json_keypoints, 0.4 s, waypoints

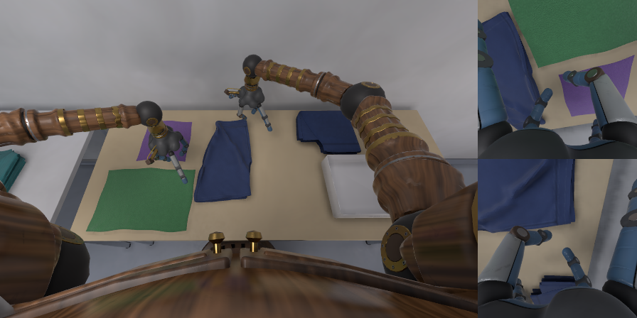R 775 -77 924, 0 0 -100, 65 -76 0, 38, tips 0 -29 179, 146 0 157, 0 29 179, -146 0 157. L 530 277 937, -1 0 -100, -44 90 0, 37, tips 0 29 179, 146 0 157, 0 -28 179, -145 0 158. Base. Camera 103 0 1705, 46 -2 -89, -3 -100 0
{"right": {"points": [775.2, -76.9, 1043.7, 756.2, -54.4, 923.8, 793.8, -98.7, 923.6], "thumb": [0.0, -28.7, 179.0], "index": [146.5, 0.3, 157.0], "middle": [-0.1, 29.0, 178.9], "ring": [-145.8, 0.0, 157.4]}, "left": {"points": [531.5, 277.5, 1056.7, 517.9, 302.7, 936.6, 543.0, 251.1, 936.7], "thumb": [0.0, 28.7, 179.3], "index": [145.9, 0.1, 157.5], "middle": [0.2, -28.3, 179.2], "ring": [-145.4, 0.0, 157.9]}, "base": [0.0, 0.0, 0.000]}

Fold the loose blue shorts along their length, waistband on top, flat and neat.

{"right": {"points": [776.2, -114.0, 1044.1, 754.9, -92.9, 924.4, 795.8, -134.3, 923.9], "index": [146.3, 0.3, 157.2], "middle": [-0.1, 29.1, 178.9], "ring": [-145.3, 0.0, 157.1]}, "left": {"points": [569.0, 296.6, 1058.7, 554.8, 321.1, 938.6, 583.3, 271.4, 938.8], "thumb": [0.0, 28.8, 179.3], "index": [146.7, 0.1, 157.0], "middle": [0.2, -28.4, 179.1], "ring": [-145.2, 0.0, 157.8]}}
